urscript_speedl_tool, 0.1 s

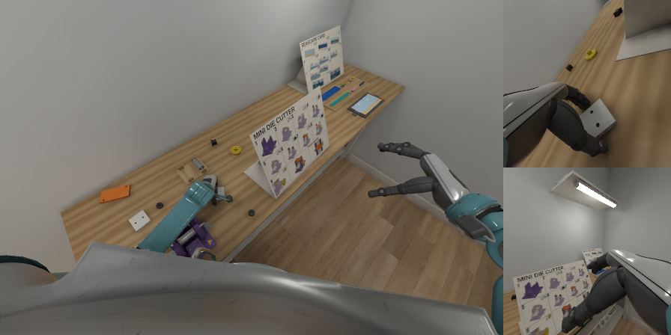R 294 342 234, -58 64 50, 35 -35 87, 96, tips 15 -12 123, 21 106 124, 4 106 125. L -155 678 347, 0 100 0, 15 0 -99, 76, tips 15 -1 124, 23 -93 125, 7 -92 125. Base. Camera 1552, 0 82 58, 100 0 0

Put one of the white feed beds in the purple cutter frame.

speedl(in_tool([0.000, 0.000, 0.000, 0.00, 0.00, 0.00]), a=5) # right
rq_move(0) # right
set_thumb([0.000, 0.000, 0.000]) # right
set_index([0.000, 0.000, 0.000]) # right
set_middle([0.000, 0.000, 0.000]) # right
speedl(in_tool([0.000, 0.000, 0.000, 0.00, 0.00, 0.00]), a=5) # left
rq_move(58) # left
set_thumb([0.006, -0.042, 0.000]) # left
set_index([0.000, 0.025, 0.000]) # left
set_middle([0.000, 0.026, -0.001]) # left
set_base([0.000, 0.000, 0.00])
